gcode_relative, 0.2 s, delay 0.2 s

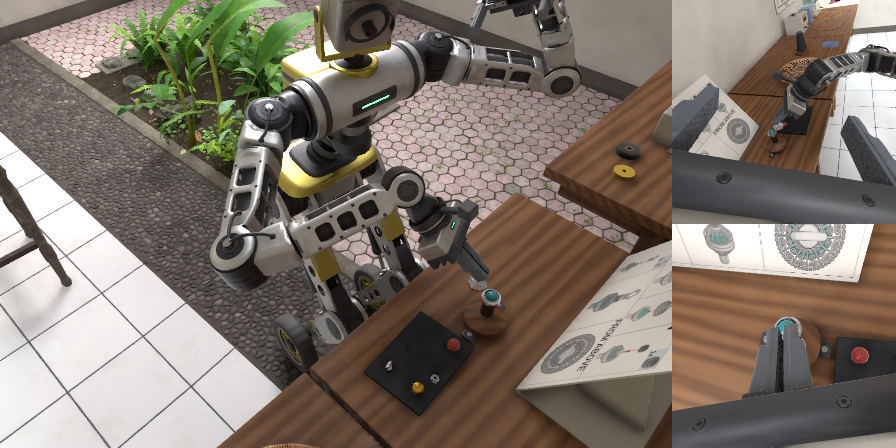R 502 -92 133, 63 34 -69, 47 -88 0, 3. L 278 158 428, 48 -85 -19, -83 -38 -41, 110. Base. Camera 815 -620 835, -57 41 -71, 61 80 -2

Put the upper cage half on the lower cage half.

T1 G91 G1 X6.3 Y3.1 Z-8.9 A-0.1 B0.2 C0.0 S0.4
